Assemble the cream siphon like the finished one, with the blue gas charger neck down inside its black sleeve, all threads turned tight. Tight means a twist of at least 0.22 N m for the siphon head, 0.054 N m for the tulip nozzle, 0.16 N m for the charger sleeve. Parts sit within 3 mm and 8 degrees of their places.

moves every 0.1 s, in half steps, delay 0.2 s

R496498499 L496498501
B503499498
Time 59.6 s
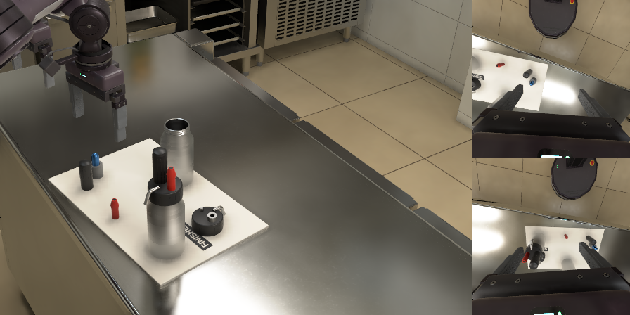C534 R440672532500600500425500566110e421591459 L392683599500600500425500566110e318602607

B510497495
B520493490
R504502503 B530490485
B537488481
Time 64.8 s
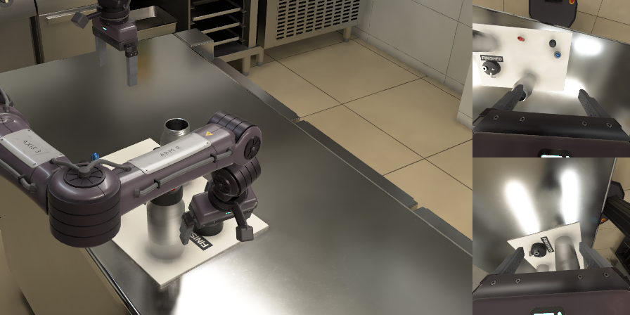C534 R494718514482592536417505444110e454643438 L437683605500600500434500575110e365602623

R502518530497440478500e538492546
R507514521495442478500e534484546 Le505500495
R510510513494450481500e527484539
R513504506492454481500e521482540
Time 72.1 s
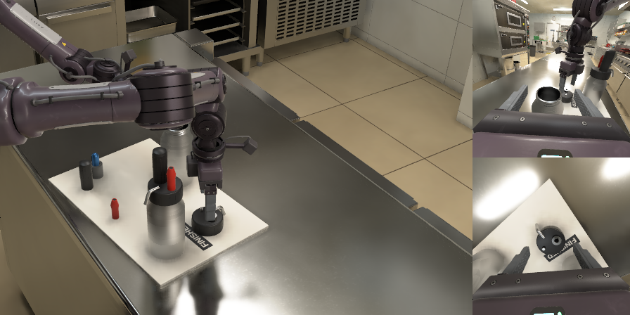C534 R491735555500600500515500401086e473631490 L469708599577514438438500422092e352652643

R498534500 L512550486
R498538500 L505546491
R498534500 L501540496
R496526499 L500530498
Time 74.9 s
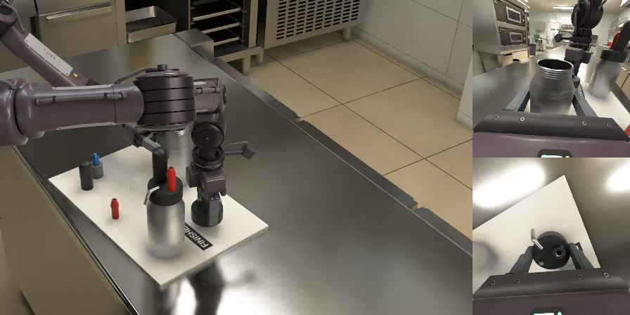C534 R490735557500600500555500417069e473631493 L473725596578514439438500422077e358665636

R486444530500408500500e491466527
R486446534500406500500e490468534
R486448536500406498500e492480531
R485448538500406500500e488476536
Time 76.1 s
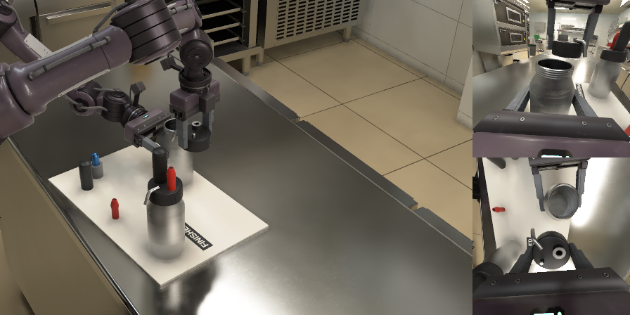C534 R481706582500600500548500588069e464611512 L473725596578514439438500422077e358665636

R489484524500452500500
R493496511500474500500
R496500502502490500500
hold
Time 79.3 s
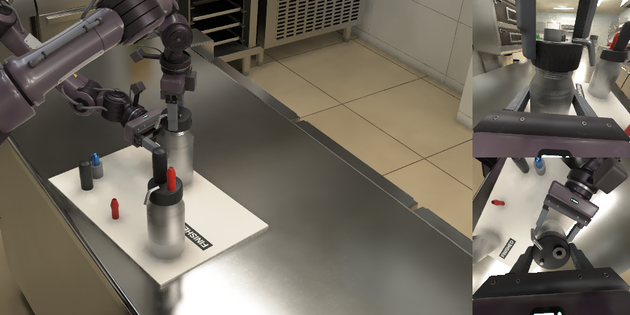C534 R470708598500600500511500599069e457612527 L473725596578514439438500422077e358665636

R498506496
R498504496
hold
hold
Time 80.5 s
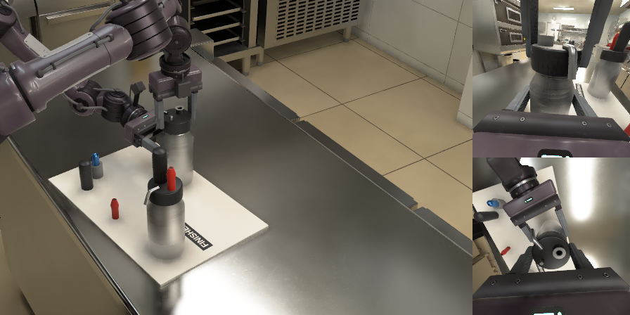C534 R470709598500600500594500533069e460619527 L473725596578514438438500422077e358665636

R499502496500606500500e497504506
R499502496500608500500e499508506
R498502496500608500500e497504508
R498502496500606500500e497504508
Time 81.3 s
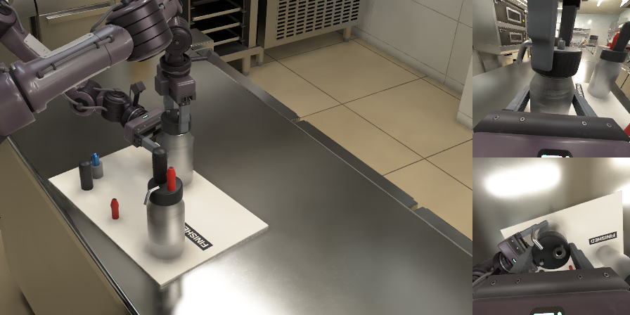C534 R470709598500600500530500405069e460619526 L473725596578514438438500422077e358665636

R498500496500606500500e497506508
R498500496500606500500e497506508
R498500496500606500500e495502511
R498500496500606500500e497504508
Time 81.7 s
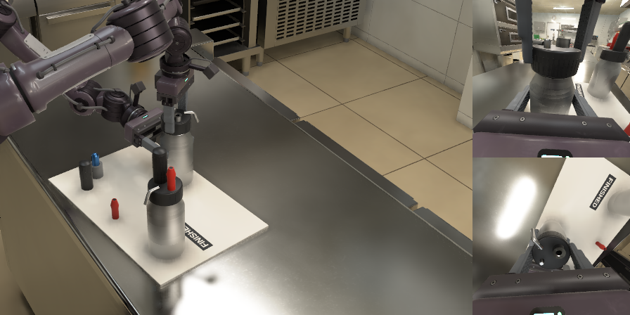C534 R470709598500600500443500418069e460620526 L473725596578514438438500422077e358665636

R498500496500606500500e497508510
R498500498500606500500e497510510
R498500498500606500500e495504511
R498500498500606500500e495502509
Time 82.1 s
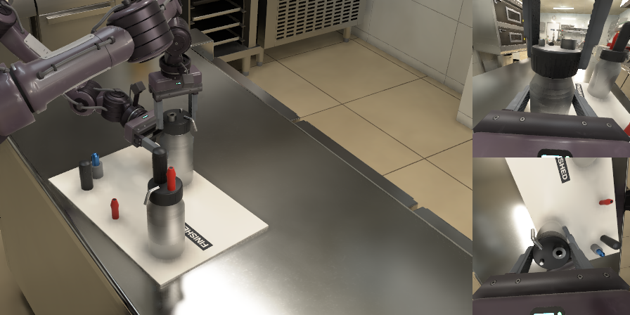C534 R470709598500600500404500474069e461620526 L473725596578514438438500422077e358665636

R498500496500604500500e497504508
R498498496500604500500e495502509
R498498498500606500500
R498500498500598500514e501518508
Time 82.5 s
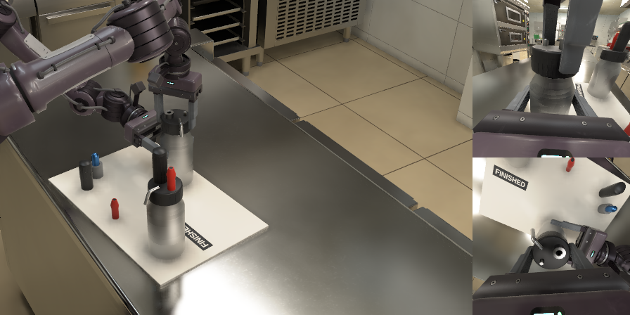C534 R470709598500600500414500551069e461620526 L473725596577514438438500422077e358665636

R500500498500562502500
hold
hold
R498494496500494500500
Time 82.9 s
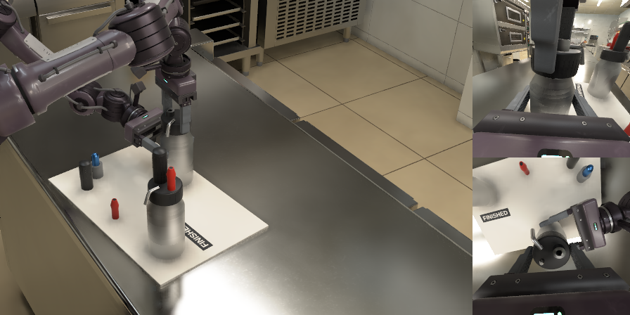C534 R470710598500600500447500585083e461622526 L473725596578514438438500422077e358665636

R498474496500470500500
R498456498500440500500e479454507
R498456498500412500500e473446507
R498466496500396500500
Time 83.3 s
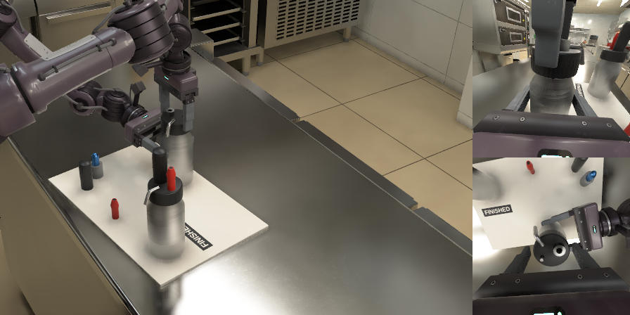C534 R470705598500600500429500570083e459617526 L473725596578514438438499422077e358665636

R498482496500394500500
R500492498500396500500
R500498498500398500500
R498500496500398500500
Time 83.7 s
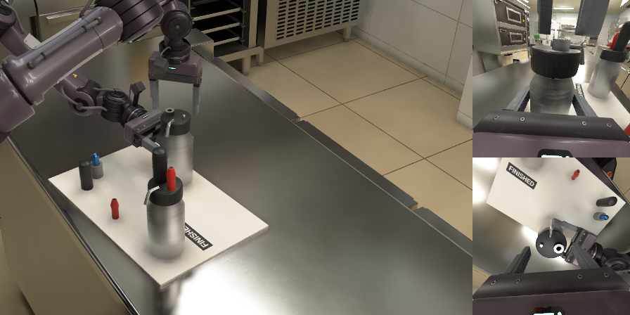C534 R470700598500600500400500499083e456609526 L473725596578514438438500422077e358665636

R498498496500396500500e495500507
R498498496500396500500e503510506
R500500498500398500500e501510506
R500500498500398500500e499506506
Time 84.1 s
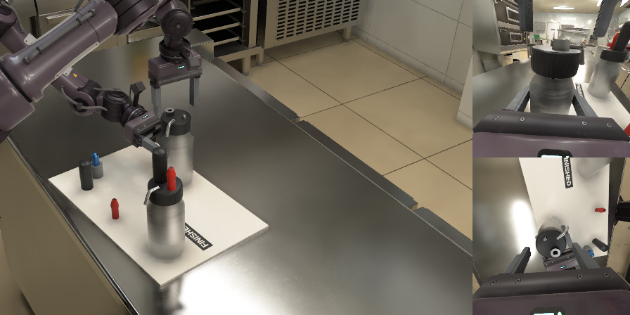C534 R470700598500600499430499428083e455608526 L473725596578514439438500422077e358665636

R498498496500396500500e499506506
R498498496500396500500
R498500496500396500500e497504506
R498498498502398500500e501508506
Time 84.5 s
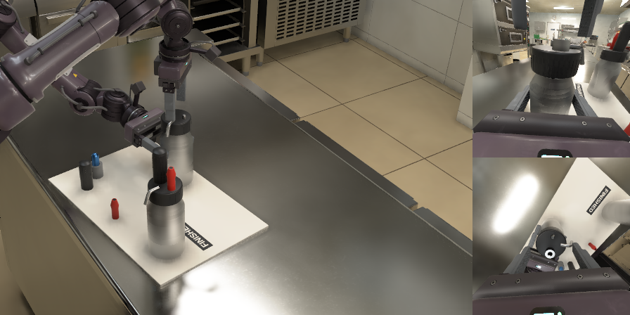C534 R470700598500600499511499401083e454607527 L473725596578514438438500422077e358665636

R500498498500398500500e501510506
R500498498500396500500
R498500498500396500500e497502506
R498502496500396500500e503510506
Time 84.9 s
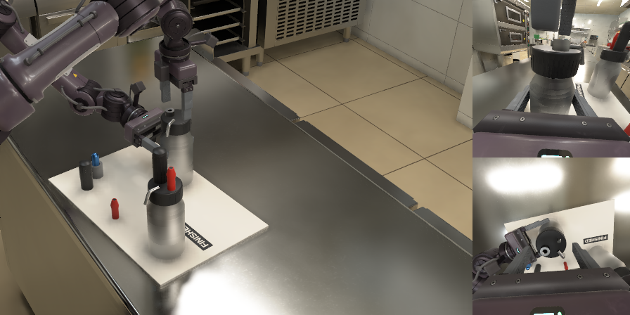C534 R470700598500600500578500438083e454607527 L473725596578514438438500422077e358665636

R498522496500394500500e507522509
R498542498500394500500e509532511
R500542498500406500500e507530511
R500530498500424500482e503520510
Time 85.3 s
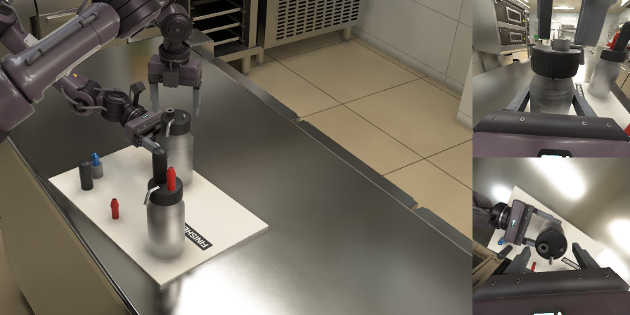C534 R470705598500600500600500503083e456611527 L473725596578514439438500422077e358665636

R498516496500456500500e501512508
hold
hold
hold
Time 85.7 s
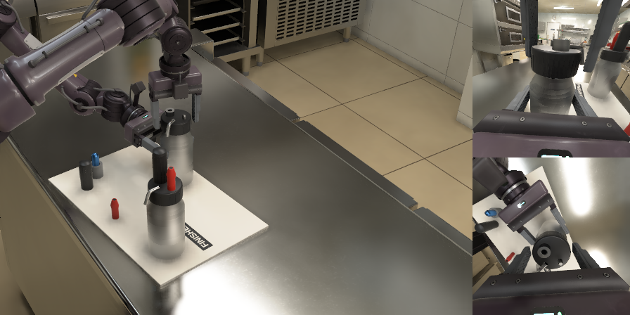C534 R470710598500600500592500538083e457613528 L473725596578514438438500422077e358665636

hold
R498498498500508500500
R498498498500546500500
R498498498500586500500
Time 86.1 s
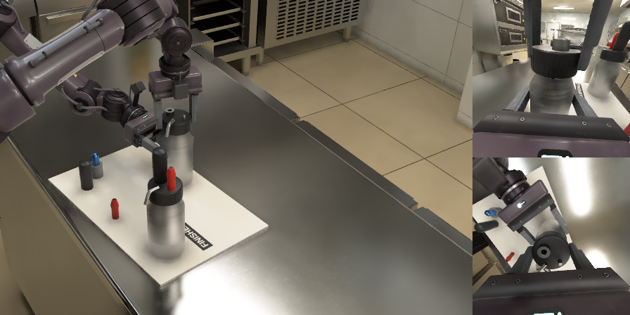C534 R470710598500600500593500536069e457613528 L473725596578514438438500422077e358665636

R499498496502606500500
R499498496502608500500
R500498498500608500500e505524505
R498498498500608500500e497510510
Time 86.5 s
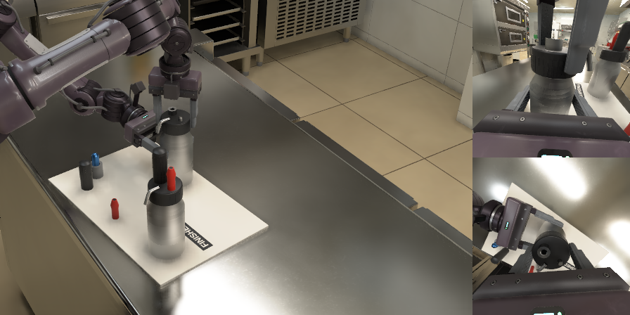C534 R470710598500600500594500465069e460619526 L473725596577514438438500422077e358665636

R498498496500608500500e497504508
R498498496500608500500e497506508
R498498496500610500500e495504511
R498498496500610500500e497506508
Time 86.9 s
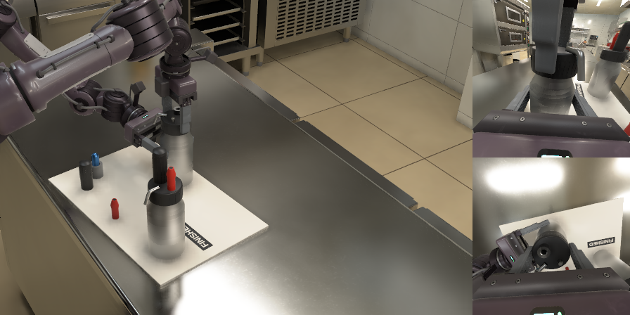C534 R470710598500600500538500407069e460620526 L473725596577514438438500422077e358665636

R498498496500608500500e497506508
R498498498500608500500e495504511
R498498498498610500500e493502511
R498498496500610500500e495502511
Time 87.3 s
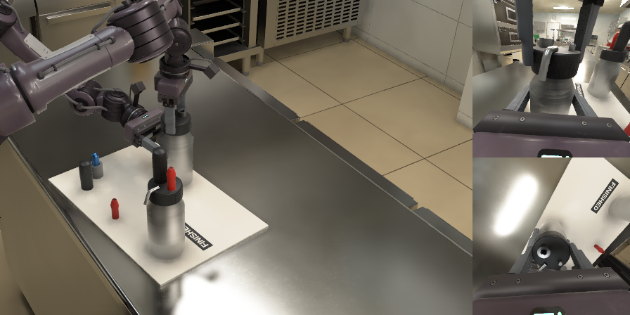C534 R470710598500600500458500409069e461620526 L473725596577514438438500422077e358665636

R498498496500608500500e495500509
R498498496500608500500e497506508
R498498498500608500500e497508508
R498498498500608502500e497506508
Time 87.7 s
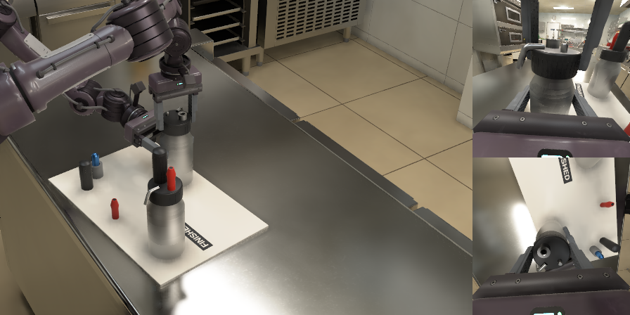C534 R470710598500600500405500470069e460620526 L473725596578514438438500422077e358665636

R498498496500608500500e497504508
R498498496500610500500e497504508
R498498496500610500500e499510506
R498498496500602500500
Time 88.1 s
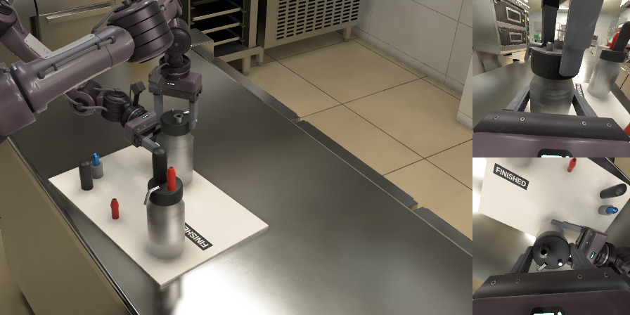C534 R470710598500600500413500550069e461620526 L473725596577514438438500422077e358665636

R498498496500562500500
R500498498500522500500
hold
R498498496500500500500
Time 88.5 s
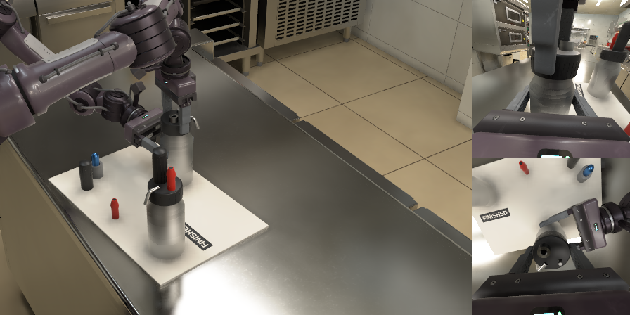C534 R470710598500600500447500585069e461623526 L473725596577514438438500422077e358665636

Re495496507
hold
hold
hold
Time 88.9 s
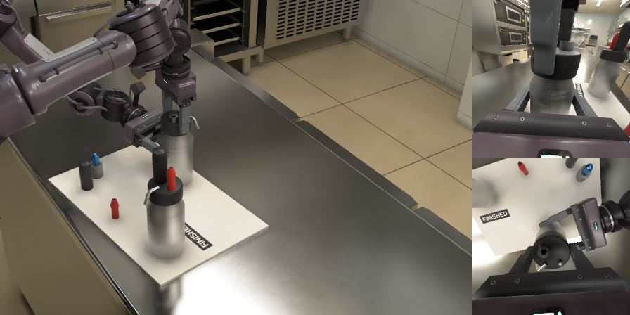C534 R470710598500600500447500585069e461622526 L473725596578514438438500422077e358665636

hold
hold
R499498494
hold
hold
hold
R499498496500500500514
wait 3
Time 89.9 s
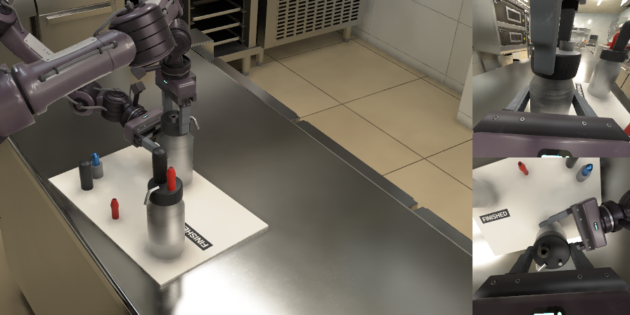C534 R470710598500600500447500585069e461622526 L473725596578514438438500422077e358665636

R498498496
hold
R498486498500494500500
R498464498500482500500
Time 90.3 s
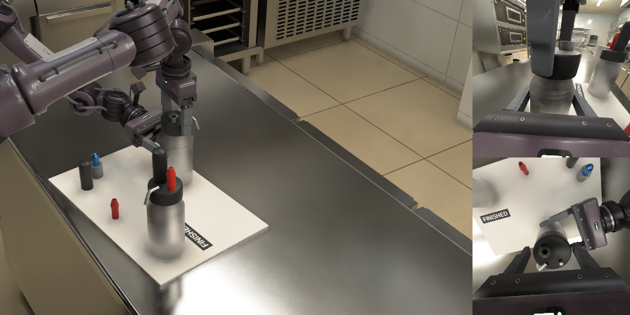C534 R470710598500600500447500585083e462622525 L473725596578514438438500422077e358665636

R498454498500472500500e481460506
R498460496500464500500e479458509
R498472496500444500500e483472508
R498488498500416500500e485482510
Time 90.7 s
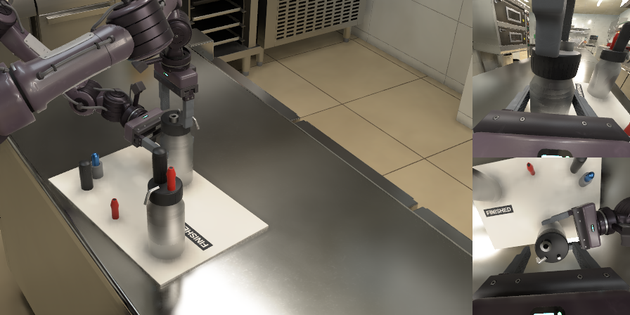C534 R470703598500600500434500575083e459614525 L473725596578514438438500422077e358665636

R500498498500400500500e487488512
R499500496500394500500
R498500496500392500500
R498498496500392500500
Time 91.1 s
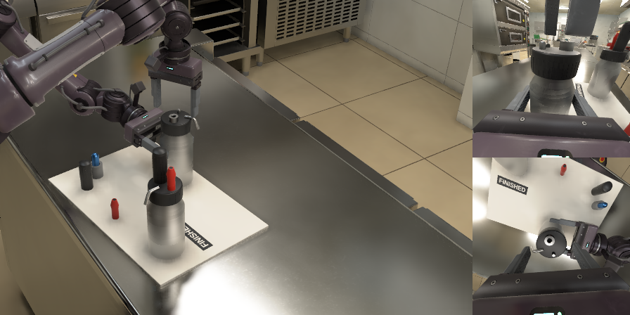C534 R470701598500600500402500520083e457610526 L473725596578514438438500422077e358665636

R498498498500392500500e491496509
R500498498500392500500e499508506
R499500496500392500500e499508506
R499500496500392500500e497504506
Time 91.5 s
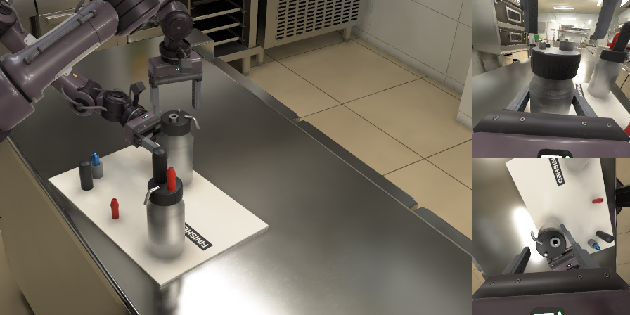C534 R470701598500600500419500442083e455608526 L473725596578514439438500422077e358665636

R498498498500392500500e499506506
R498498498500392500500e501508506
R498500496500392500500e499506506
R499500496500390500500e497502506
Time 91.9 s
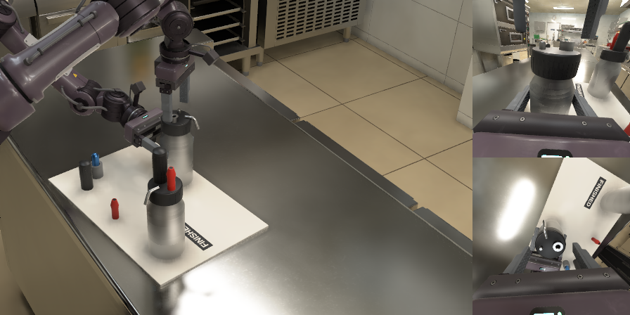C534 R470701598500600500487500401083e455608526 L473725596578514438438500422077e358665636

R500498498502390500500e497502506
R498498498502392500500e497502506
R498500496500392500500e497504508
R498498496500392500500e499506508
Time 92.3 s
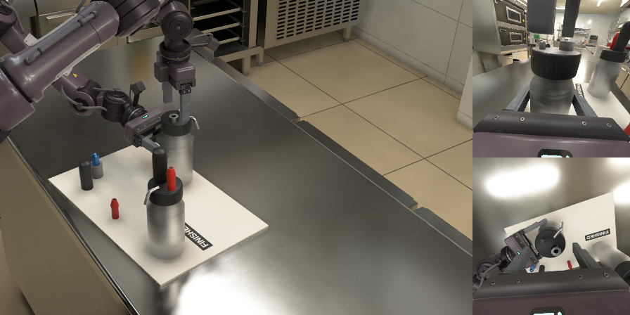C534 R470701598500600500565500424083e455608526 L473725596578514438438500422077e358665636

R498498498500392500500e501510508
R498500498500392500500e499506508
R499512496500410500500e501512508
R499532496500444500500
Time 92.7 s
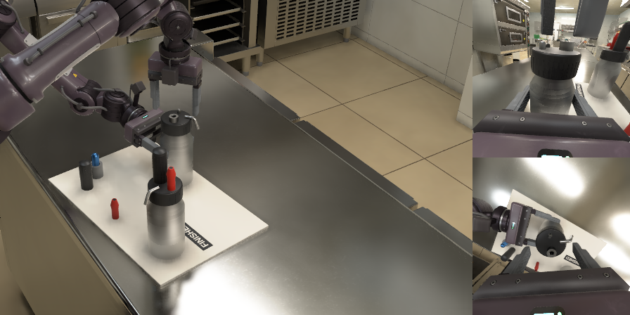C534 R470701598500600500600500505083e455608526 L473725596578514438438500422077e358665636

R498544498500470500500
R498538498500480500500e509532511
R498524498500488500482e511530507
hold
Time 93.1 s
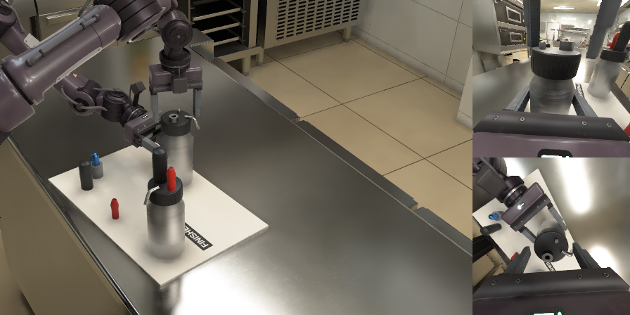C534 R470709598500600500593500536083e457612527 L473725596578514438438500422077e358665636

hold
R498498496
hold
hold
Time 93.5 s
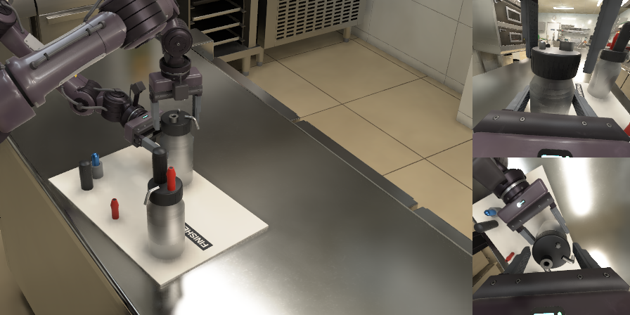C534 R470710598500600500593500538077e458614527 L473725596578514438438500422077e358665636

hold
hold
R498500498500522500500
R498500498500564500500
R498500496502592500500
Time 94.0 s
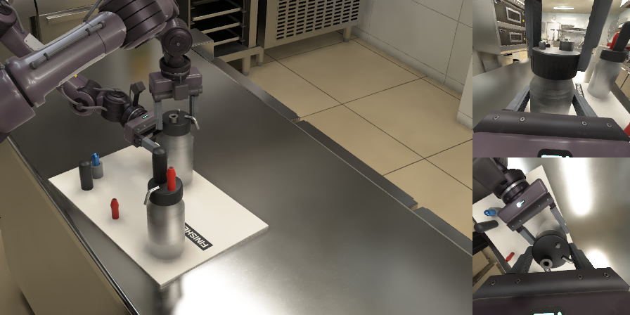C534 R470710598500600500595500531069e458614527 L473725596578514438438500422077e358665636

R499500496502602500500
R500500498500602500500
R500500498500602500500e499512508
R499500496500602500500
